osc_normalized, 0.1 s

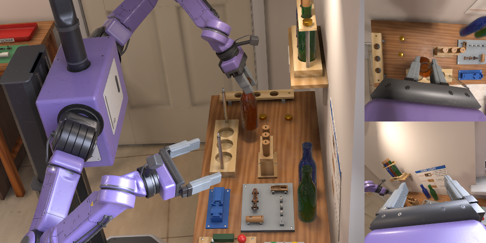R 422 -423 405, 87 49 -8, 45 -85 -26, 94. L 525 131 224, 41 -9 -91, -21 -98 0, 28. Base. Camera 552 -1442 1288, -13 79 -60, 99 6 -13

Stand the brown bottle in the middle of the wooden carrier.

[0.000, 0.000, 0.000, 0.000, 0.000, 0.000, -1.00, -0.108, -0.054, -0.026, -0.001, -0.001, -0.027, 0.98, 0.000, 0.000, 0.000]
